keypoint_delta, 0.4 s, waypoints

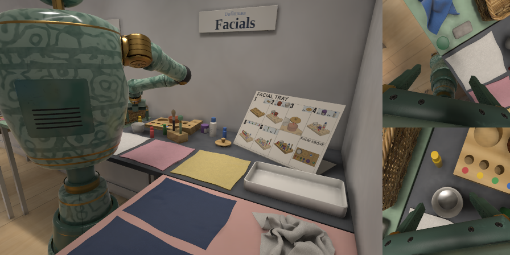R -313 371 1294, -2 95 30, 100 -1 9, 101. L -568 220 1086, 0 100 0, 96 0 27, 110. Base. Camera 448, 0 31 95, 100 -1 0

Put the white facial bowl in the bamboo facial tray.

R500543501496500499504500502 L500500500 B500500500
